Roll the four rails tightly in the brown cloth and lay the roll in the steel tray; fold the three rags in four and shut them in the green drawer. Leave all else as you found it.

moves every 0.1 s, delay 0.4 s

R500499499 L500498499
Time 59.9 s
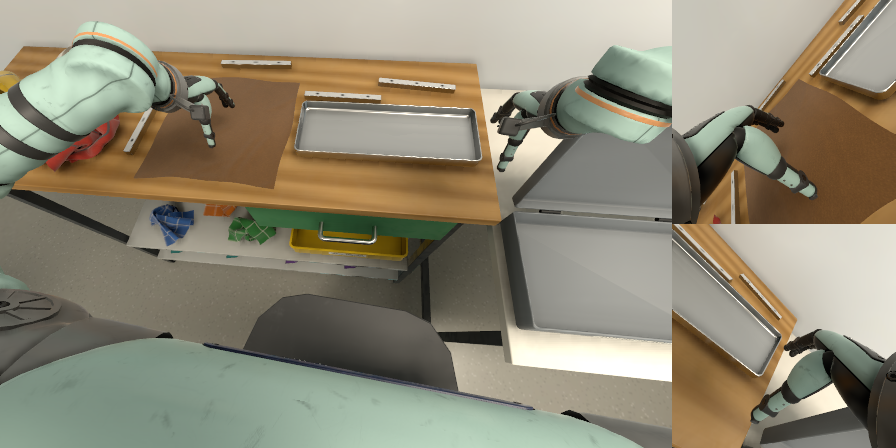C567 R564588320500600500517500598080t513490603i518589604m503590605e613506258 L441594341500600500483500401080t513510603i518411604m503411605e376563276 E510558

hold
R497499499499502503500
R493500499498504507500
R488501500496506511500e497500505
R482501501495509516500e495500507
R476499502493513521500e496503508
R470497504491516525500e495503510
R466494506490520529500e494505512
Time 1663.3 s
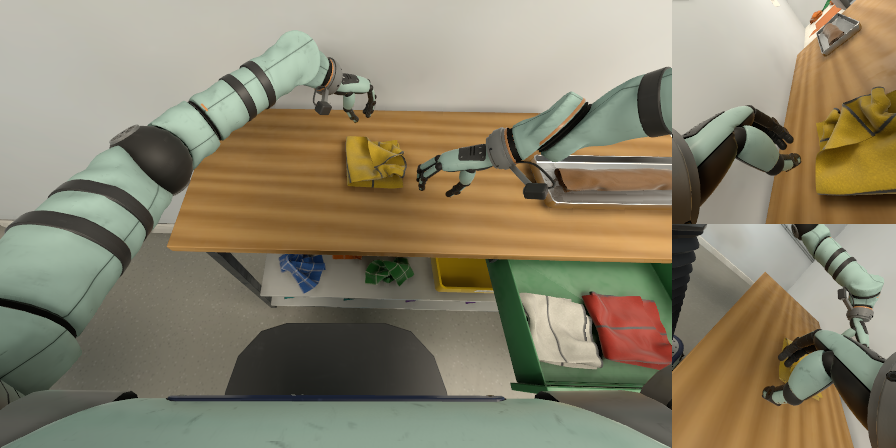C561 R548605322489599499405490531041t512513604i518566605m503566605e604509280 L513603373521598507413522457016t513475604i518447606m504446605e438566305 E500555

R501500505501499502500t501501500i500499500m500499500
R503501515503498506500e511521502
R506502522504498509500t501502500e515531502
R508503525505498510500t500508499i500496499m500498499e513532503 Le500497501
R508503525505498510500t500501500i500499500m500499500e508531506
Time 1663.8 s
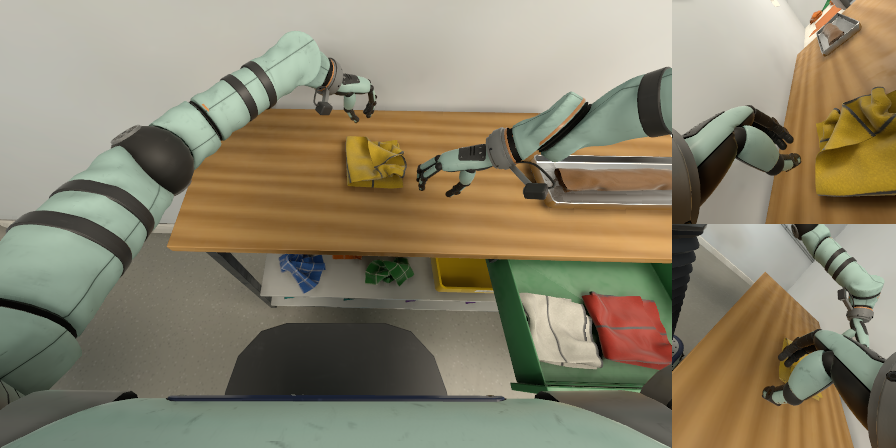C561 R548605322489599499405490531041t512513604i518566605m503566605e604509280 L514604373521598507412522457016t513475604i518447606m504446605e438566305 E500555

R507502524505498510500t500505500i500496500m500498500e505529507
R503504524504497510500t500499501i500499501
R498506525503497509500t500502500i500499500
R495507526503497509500t500508499i500496500m500497500
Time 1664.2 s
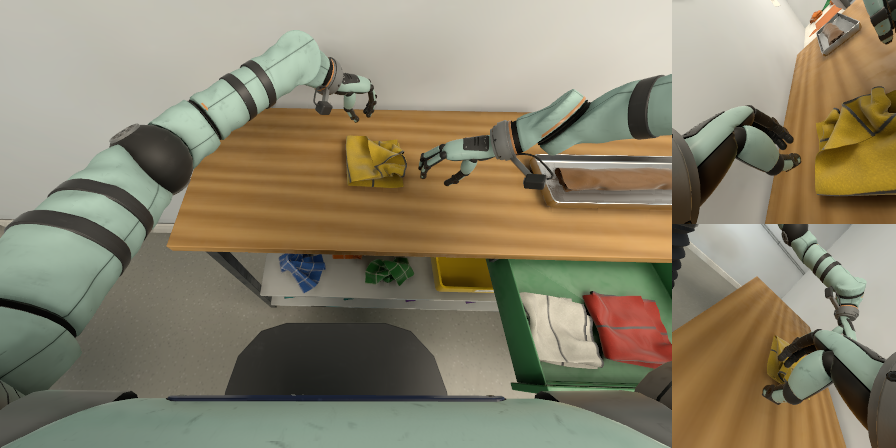C562 R551607333475597504407475526035t513517604i518564605m503565605e609522281 L514603373521598507413522457016t513475604i518447606m504446605e437565305 E500555

R494508525503497509500t500502500i500499500m500499500
R494509525502497509500t500505499i500496499m500498499 L499498498
R494509525502497509500t500496500i500501500m500499500
R494508525502498509500t500497500i500500501m500498500
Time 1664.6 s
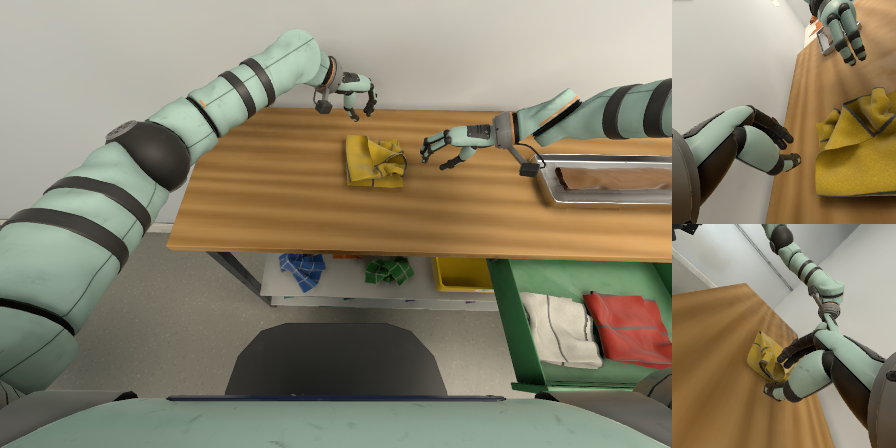C562 R552608343463593507410462521033t513518605i518562605m504563605e608530285 L514603373521598507413522457016t513475604i518447606m504446605e437565305 E500555

R494508526503498509500i500501501
R494506519502498506500
R496502507501499503500
R498499500
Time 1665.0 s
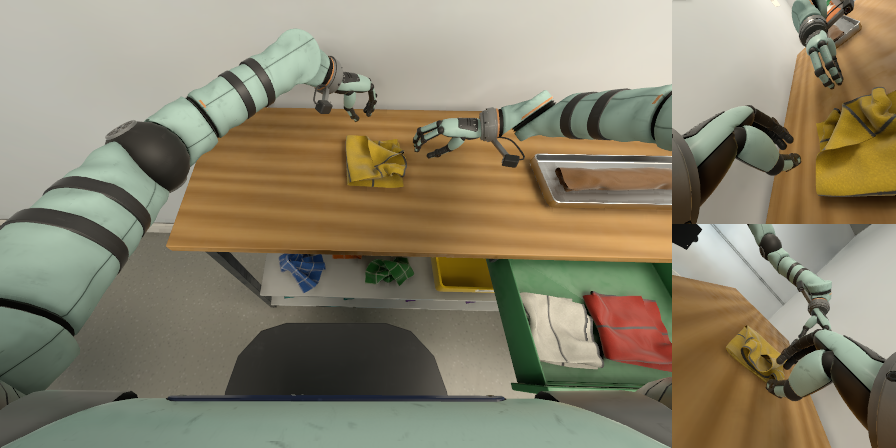C562 R549613356448585507416448514027t513521604i518560605m504561605e598548294 L514603373521598507413522457016t513475604i518447606m504446605e437565305 E500555

hold
hold
hold
R498498499
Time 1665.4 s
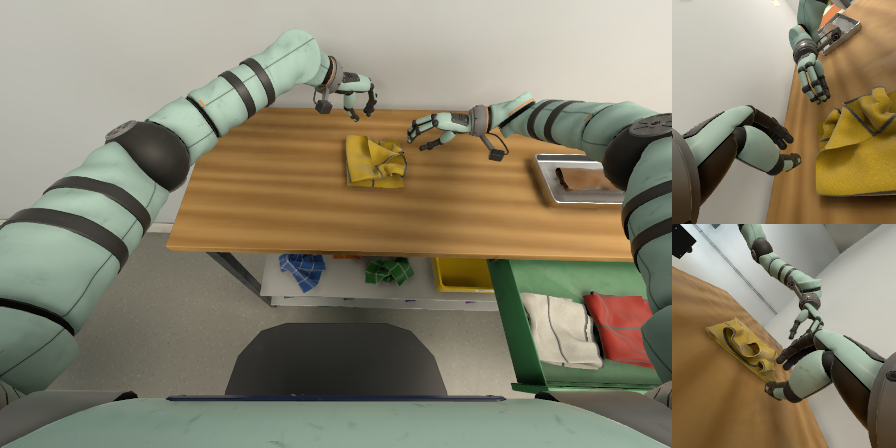C562 R548615363441581507420441511028t513519604i518560606m504560605e591557297 L514603373521598507413522457016t513475604i518447606m504446605e437564304 E500555

hold
R498497498
hold
hold
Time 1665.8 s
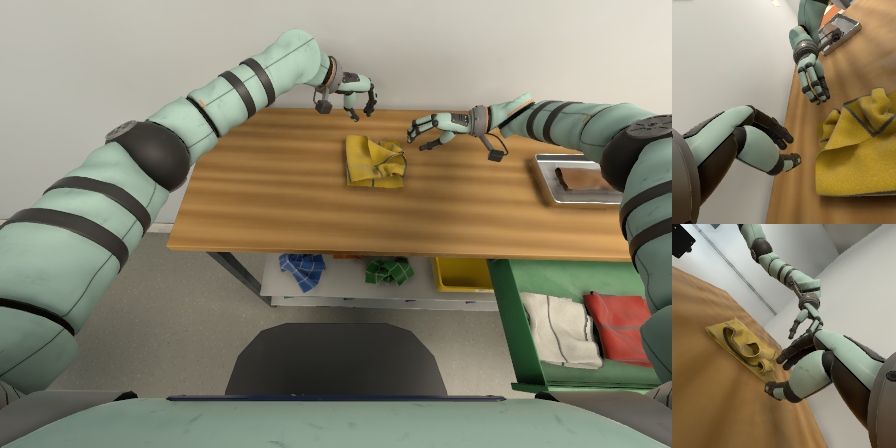C562 R547615363441581507420441511028t513519604i518560606m504560605e591557297 L514603373521598507413522457016t513475604i518447606m504446605e437565305 E500555

hold
R494499497500500501500t500498500i500502499m500502500
R489499496501499503500t500497500m500503500
R487499495501498505500t500496500i500503500m500504500
R486499495501498505500i500503500
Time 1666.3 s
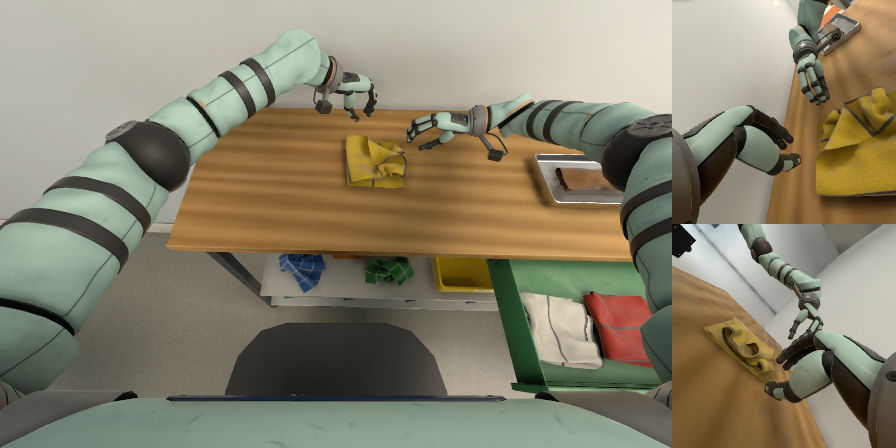C562 R547615363441581507420441511028t513519604i518560606m504560605e591557297 L514603373521598507413522457016t513475604i518447606m504446605e437565305 E500555

R487499495501499504500t500496500i500504500m500503500
R487498495500499504500
R488498497
R489499498
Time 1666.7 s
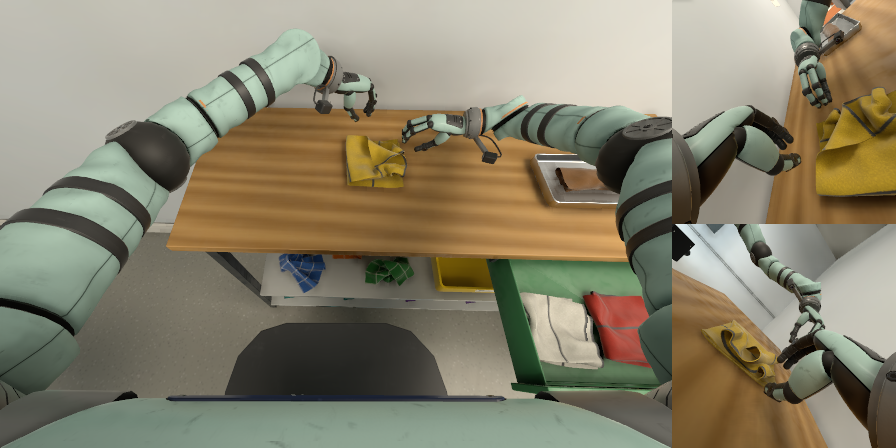C562 R544615362438578507423437510033t513517604i518562605m504562605e590558297 L514603373521598507413522457016t513475604i518447606m504446605e437565305 E500555

R490500498
R490499498
R490499498
R491499498
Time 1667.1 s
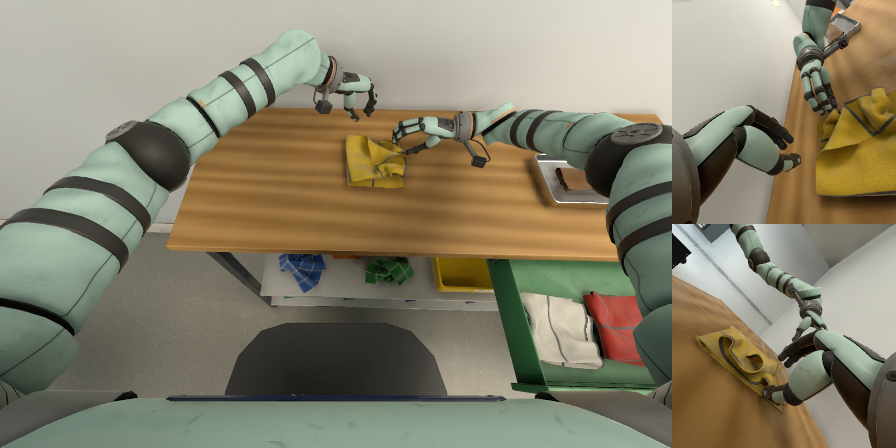C562 R538616361433574506426433508040t513513604i518566605m503565605e588560298 L514603373521598507413522457016t513475604i518447606m504446605e437565305 E500555

R494499498
hold
hold
hold
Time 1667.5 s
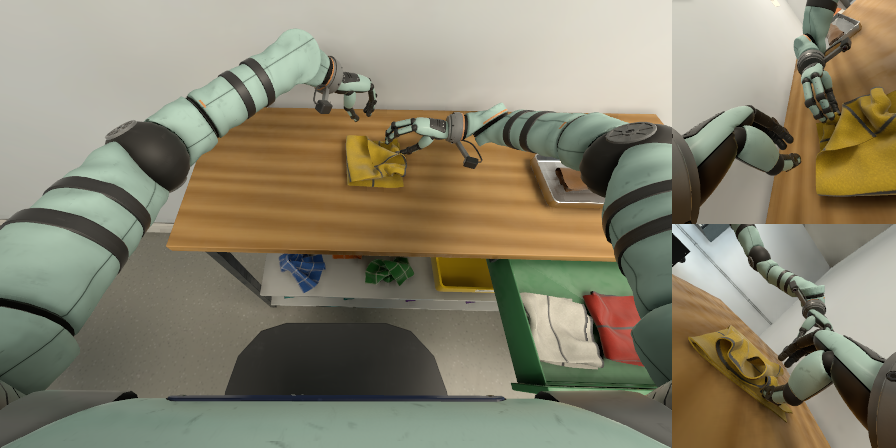C562 R534616361433574506426433508040t512513604i518566605m503565605e587560298 L514603373521598507413522457016t513475604i518447606m504446605e437565305 E500555

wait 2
R503497499
R507497499
R508497499
R508497498
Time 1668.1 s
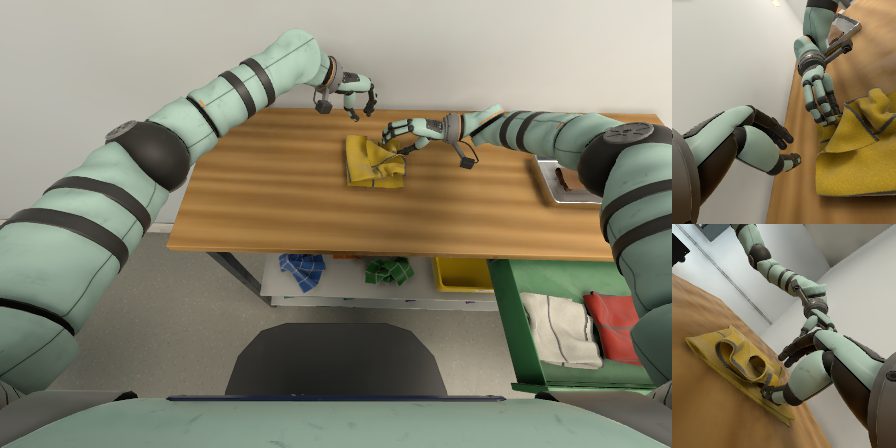C562 R533617361433574506426433508040t512513604i518566605m503565605e587561298 L514603373521598507413522457016t513475604i518447606m504446605e437565305 E500555

R508497498
R507497499
R504498499
hold
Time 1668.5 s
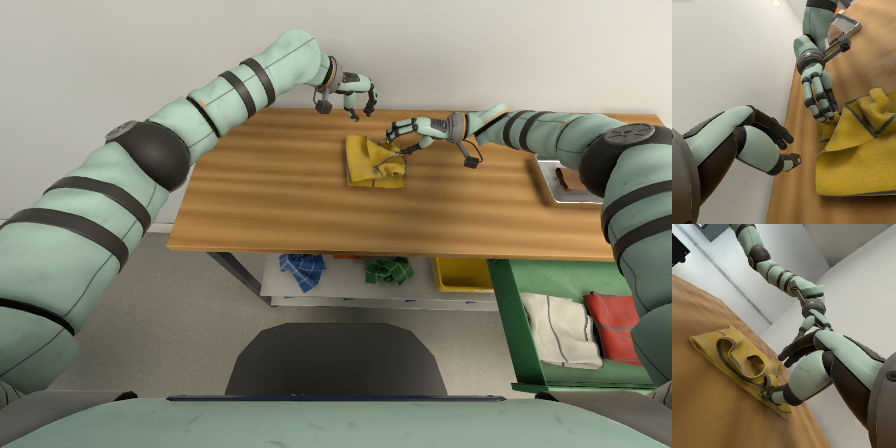C562 R536616361433574506426433508040t512513604i518566605m503565605e587561298 L514603373521598507413522457016t513475604i518447606m504446605e437565305 E500555

hold
hold
hold
R497492497500499495500 L487496496500499498500i500499499m500499500
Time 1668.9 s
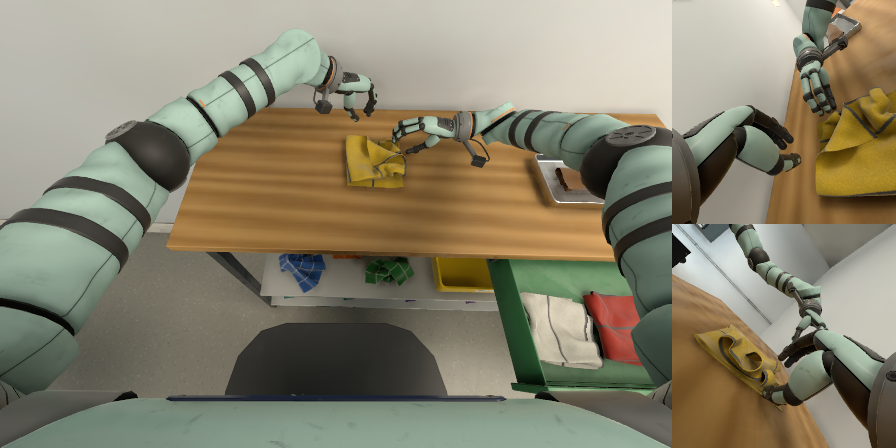C562 R539616362433574506426433508040t512513604i518566605m503565605e588561298 L514603373521598507413522457016t513475604i518447606m504446605e437565305 E500555

R495486497500499491500m500501500e502475503 L475494494500499497500
R494484497499499489500 L471493493500499497500i500499500
R494484496499499488500 L471493492499498497500t500501500i500499500m500499500
R496485497499499488500 L472493493499498497500
R496485498499499489500t500499500i500501500 L472493494500498497500t500502500i500499500m500499500
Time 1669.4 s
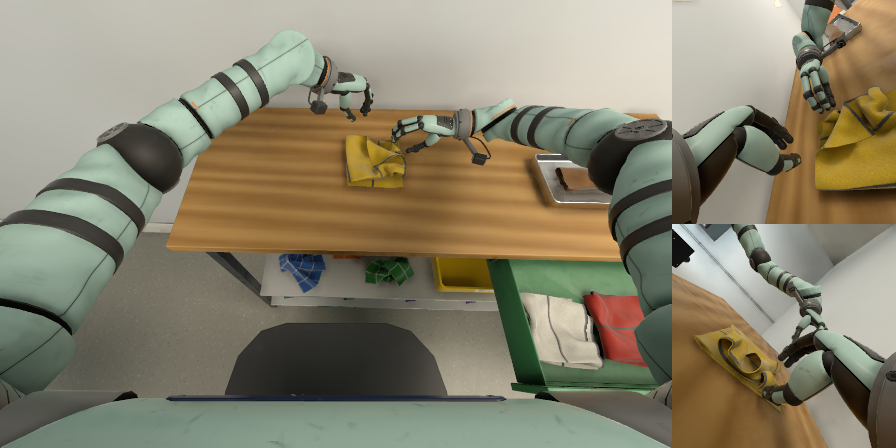C562 R538614361438579506422438508040t512513604i518566605m503566605e589556298 L508602372523597507413523456017t513475604i518446605m504446605e430566304 E500555

R495486498499498489500 L472494494499498497500
R493486497499498488500m500501500 L473493493499499497500i500499500m500499500
R485491496499498487500 L472495492500498497500i500499500
R478496496500498487500t500499500i500501500 L471497490500496497500t500501500i500499500m500499500
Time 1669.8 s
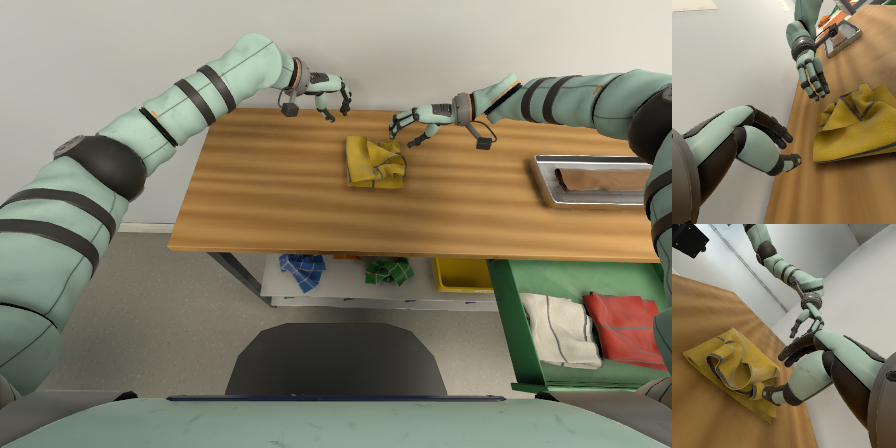C561 R537609361451587504413451508041t513513604i518566605m503566605e590546299 L498600370526596508416527453018t513476604i518445605m504445605e421567302 E500555

R474499495500498487500 L470498489499496497500
R474499495500498486500t500499500m500501500 L471497490499497497500i500499500m500499500
R474499496499499486500 L472497490500496497500
R474499496499499486500t500499500i500501500m500501500e469490506 L472498489500496497500t500501500i500499500m500499500
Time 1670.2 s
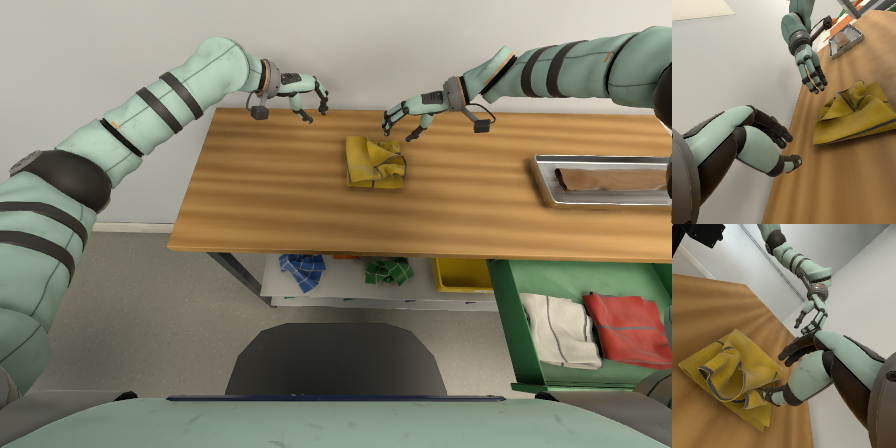C562 R533606360468595501405468506042t512512604i518567605m503567605e587536300 L486598367530595508419530450020t513477604i518444605m504444605e409569297 E500555

R474499495500498486500e470493505 L472498489499497498500
R475501495500498487500e469497505 L474497490499497498500
R479505496500498489500e473503504 L484498494500498498500
R482509496501498490500e477508504
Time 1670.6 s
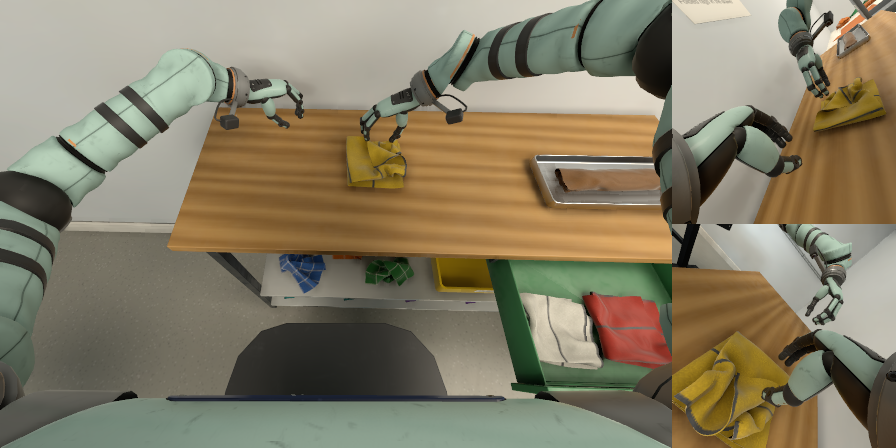C562 R522607359488599500401488504044t512511604i518567605m503568605e576528303 L473598363534594510423534445022t513478604i518443605m504443605e398570290 E500555

R485512496501498491500e475508503 L501499499
R487512496500498492500e477510502
R492512497500498495500e485513502
R498512497e496514502
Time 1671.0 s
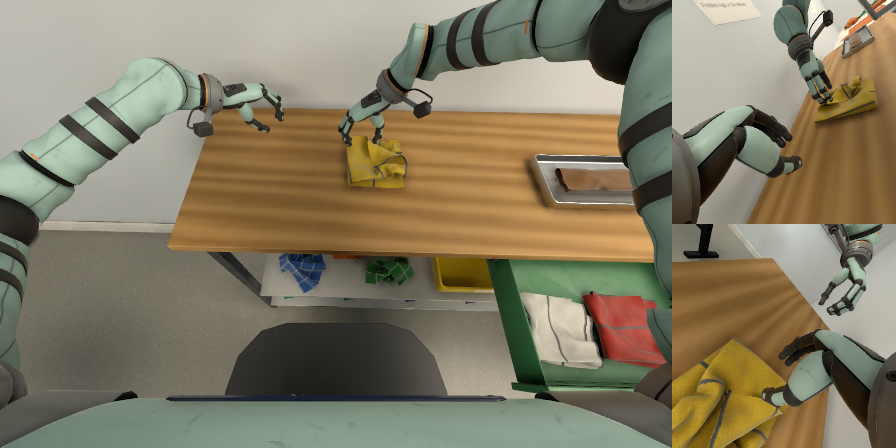C562 R513609358507600499400507500045t512511604i518568605m503568605e564526305 L465597360536592511427536442023t513479604i518443605m504443605e390570283 E500555

R501510498e500513502
R502511498
R502511498
R502510499
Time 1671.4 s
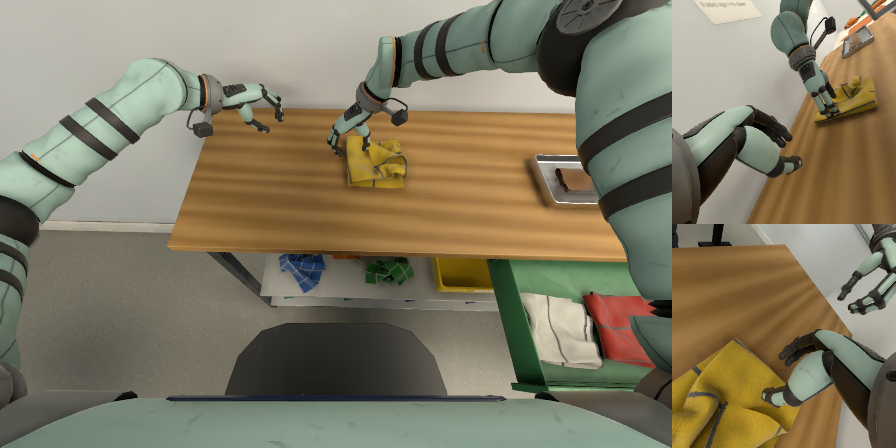C562 R508615357517598500402517498045t512511604i518568605m503568605e556529306 L465597360536593511427536442023t513479604i518443605m504443605e390570283 E500555

R501506499
hold
hold
hold
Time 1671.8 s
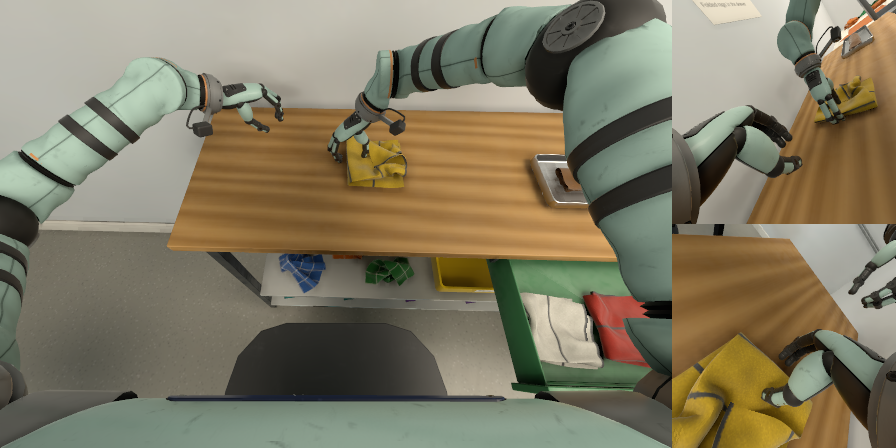C562 R508621356517599500402517497045t512511604i518568605m503568605e556535307 L465597360536593511427536442023t513479604i518443605m504443605e390570283 E500555

hold
hold
R503498499 L502498499
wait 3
R503499498t500501500i500499500
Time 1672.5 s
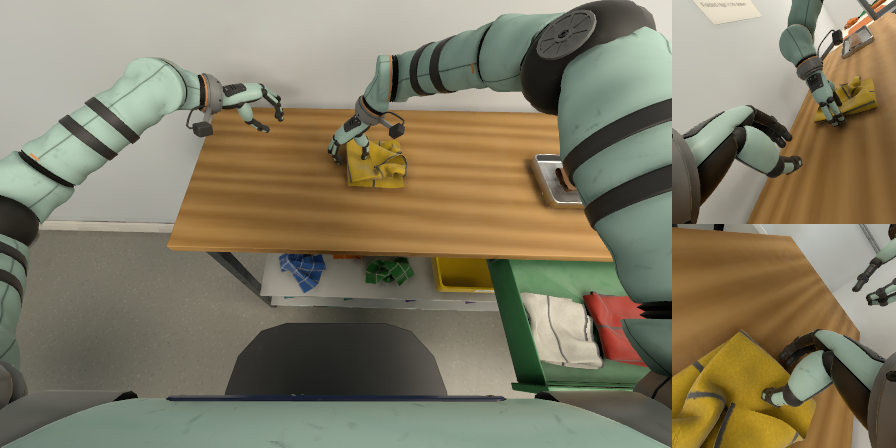C562 R508621356517599500402517498045t512511604i518568605m503568605e556535307 L465597360536593511427536442023t513479604i518443605m504443605e390570283 E500555

R505499498t501506500i500497500m500499500 L501499499
R506499499t500502500m500498500
R505499499t500505500i500495500m500495500
R505499498t500504500i500495500 L501498499
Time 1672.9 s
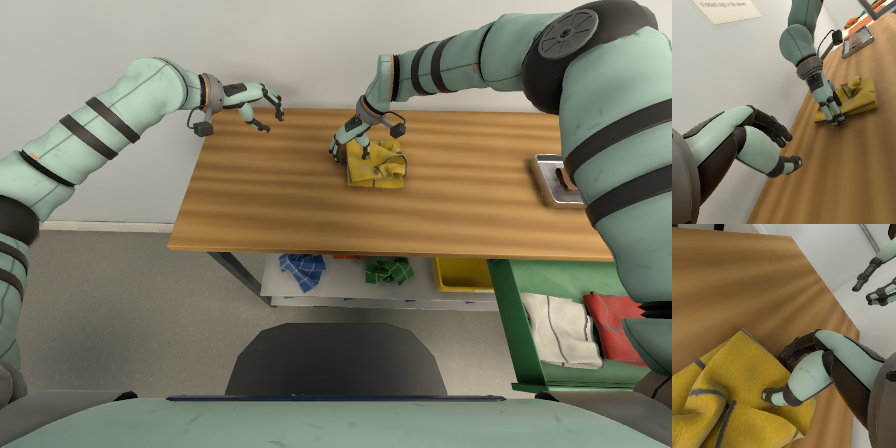C562 R509621357517599500402517498045t512511604i518568605m503568605e556535307 L465597360536593511427536442023t513479604i518443605m504443605e390570283 E500555

R505499498m500493500
R505499499t500503500i500496500
R505499499t500506500i500494500m500494500
R505499499t500510500i500490500m500495500
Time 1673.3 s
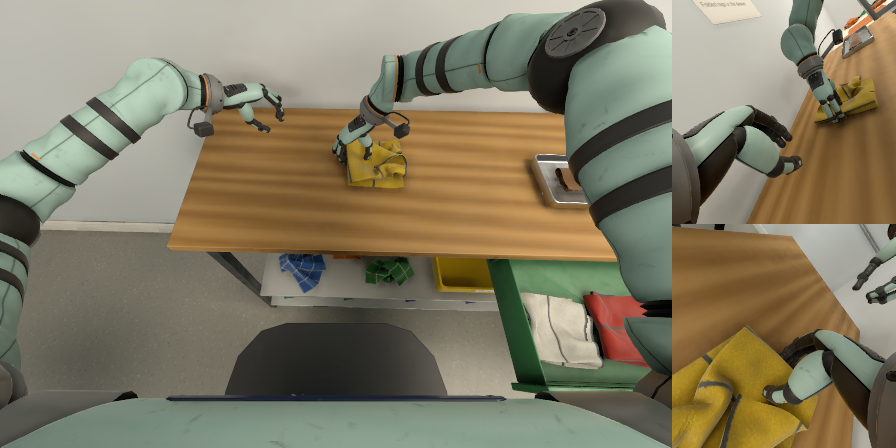C562 R511621357517599500401517498037t513515604i518564605m503565605e557535307 L465597360536593511427536442023t513479604i518443605m504443605e390570283 E500555

R505499499i500496500m500495500
Rt500503500i500496500m500495500
Ri500499500m500498500
Rt500504498i500495499m500499499
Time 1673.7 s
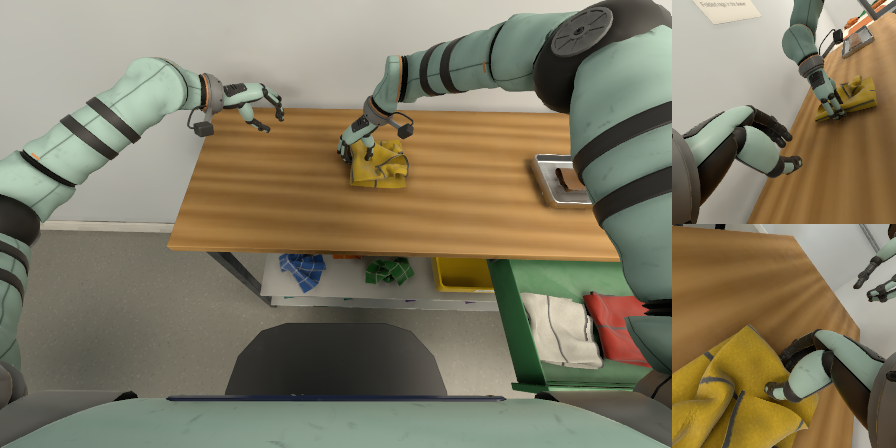C562 R513622357517599500401517498023t513522604i518557605m503558605e559535307 L465597360536593511427536442023t513479604i518443605m504443605e390570283 E500555

Rt501511497i499492498m500497499
Rt501515495i499490497m500496498
R501498498
Ri500494498m500497499
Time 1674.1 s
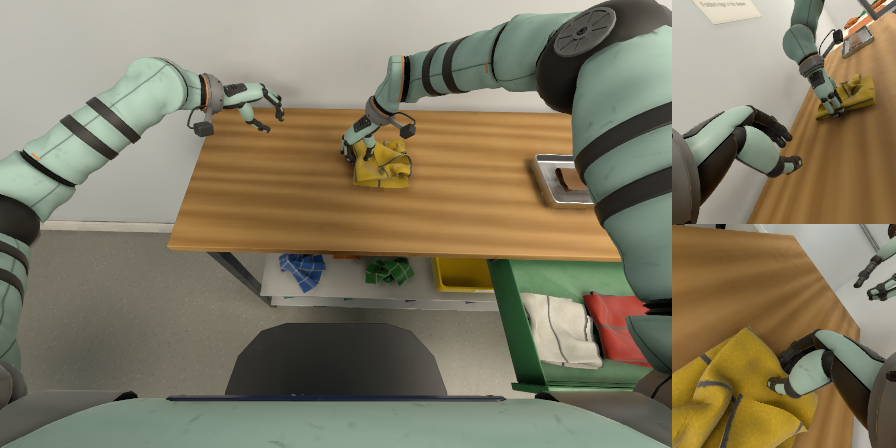C562 R513622357517599500401517498015t513526604i518553605m504554605e559535307 L465597360536593511427536442023t513479604i518443605m504443605e390570283 E500555

hold
Ri500493498
R502494499t501507498m500497500
R503489498
